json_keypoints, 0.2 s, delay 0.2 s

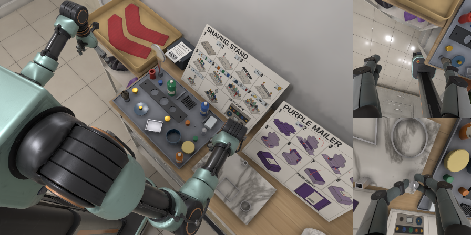R 398 -411 68, 1 6 -100, -3 100 6, 8, tips 0 -13 145, 12 12 146, -12 13 146. L 491 231 189, 0 0 -100, 0 -100 0, 126, tips 0 75 145, 12 -74 147, -12 -74 147. Base. Camera 62 -400 1032, 36 20 -91, 47 -88 0
{"right": {"points": [397.0, -418.4, 187.3, 398.5, -425.4, 66.7, 397.7, -397.4, 68.3], "thumb": [0.0, -12.6, 144.5], "index": [11.5, 12.3, 146.1], "middle": [-11.5, 12.8, 146.2]}, "left": {"points": [490.9, 230.7, 308.5, 490.6, 157.6, 188.5, 490.6, 303.7, 188.5], "thumb": [0.0, 75.2, 145.4], "index": [11.5, -74.1, 146.5], "middle": [-11.5, -74.1, 146.5]}, "base": [0.0, 0.0, 0.000]}

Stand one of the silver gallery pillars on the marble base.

{"right": {"points": [388.3, -414.3, 186.2, 386.3, -417.0, 65.8, 401.5, -404.1, 66.9], "thumb": [0.0, 10.3, 132.6], "index": [11.5, -7.4, 137.2], "middle": [-11.5, -8.2, 136.3]}, "left": {"points": [490.6, 230.8, 308.7, 490.5, 157.7, 188.7, 490.5, 303.8, 188.6]}, "base": [-0.1, 0.1, 0.000]}
